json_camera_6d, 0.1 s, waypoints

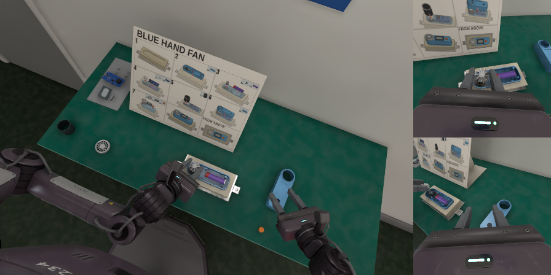R 218 168 659, -22 -53 82, 97 -18 15, 48. L -39 89 710, 44 -33 83, 79 58 -19, 34. Base. Camera 776, 6 -38 -92
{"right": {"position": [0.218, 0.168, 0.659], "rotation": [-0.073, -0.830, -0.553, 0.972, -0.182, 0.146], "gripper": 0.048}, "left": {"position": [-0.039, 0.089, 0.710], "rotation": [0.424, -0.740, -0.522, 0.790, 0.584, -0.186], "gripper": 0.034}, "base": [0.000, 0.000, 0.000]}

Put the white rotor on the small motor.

{"right": {"position": [0.219, 0.168, 0.659], "rotation": [-0.072, -0.830, -0.553, 0.972, -0.182, 0.146], "gripper": 0.048}, "left": {"position": [-0.039, 0.091, 0.712], "rotation": [0.428, -0.740, -0.519, 0.786, 0.588, -0.192], "gripper": 0.028}, "base": [0.000, 0.000, 0.001]}
